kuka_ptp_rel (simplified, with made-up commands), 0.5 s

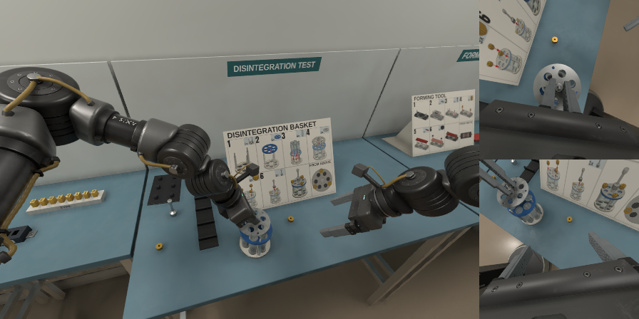R joints 97 58 -98 125 -49 0 -85, 495 -211 146, 28 55 -79, 89 -46 0, 110. L joints 108 19 -112 118 -41 -10 -58, 485 -2 131, 22 -48 -85, -91 -41 1, 15. Torso joints 754. Base. Camera 137 7 585, 80 7 -59, 9 -100 0

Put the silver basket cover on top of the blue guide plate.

R: PTP_REL {A1 0.11, A2 0.16, A3 0.05, A4 0.02, A5 -0.04, A6 0.19, A7 -0.03}
L: PTP_REL {A1 -0.97, A2 -1.35, A3 -0.30, A4 -0.91, A5 0.09, A6 -0.55, A7 -0.55}
L: GRIP(0.4)
SET_torso({t1 -1.1})
